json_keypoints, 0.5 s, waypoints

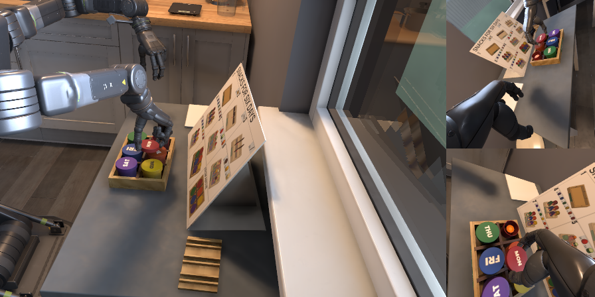R 518 -54 89, -15 -13 -98, 73 65 -20, 52, tips 15 13 125, 23 80 126, 6 79 125, -10 42 60, -22 41 54. L 480 313 143, 0 0 -100, -64 77 -1, 64, tips 15 -7 124, 24 -86 125, 6 -86 125, -10 -40 66, -21 -39 59. Base. Camera 631 -865 641, 9 82 -56, 100 -5 8
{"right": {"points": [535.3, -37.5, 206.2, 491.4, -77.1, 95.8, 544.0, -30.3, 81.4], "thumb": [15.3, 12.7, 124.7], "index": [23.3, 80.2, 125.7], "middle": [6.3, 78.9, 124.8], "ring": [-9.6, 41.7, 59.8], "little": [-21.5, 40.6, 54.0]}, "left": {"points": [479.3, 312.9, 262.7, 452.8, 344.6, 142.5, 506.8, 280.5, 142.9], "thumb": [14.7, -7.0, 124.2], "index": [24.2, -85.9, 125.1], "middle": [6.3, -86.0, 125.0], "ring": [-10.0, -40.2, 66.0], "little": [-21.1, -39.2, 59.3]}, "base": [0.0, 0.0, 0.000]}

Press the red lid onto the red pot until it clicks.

{"right": {"points": [566.9, 54.6, 201.2, 525.2, 17.2, 91.4, 566.3, 53.6, 77.9], "thumb": [15.4, 17.7, 124.6], "index": [22.9, 77.7, 125.6], "middle": [6.3, 76.8, 124.4], "ring": [-9.7, 42.1, 58.9], "little": [-21.3, 40.6, 54.0]}, "left": {"points": [479.3, 313.1, 262.4, 452.7, 345.1, 142.2, 507.1, 280.5, 142.6], "thumb": [14.6, -7.1, 124.2], "index": [24.2, -85.6, 125.1], "middle": [6.3, -86.1, 125.0], "ring": [-10.0, -40.1, 66.0], "little": [-21.5, -39.2, 58.7]}, "base": [-0.1, 0.0, 0.000]}
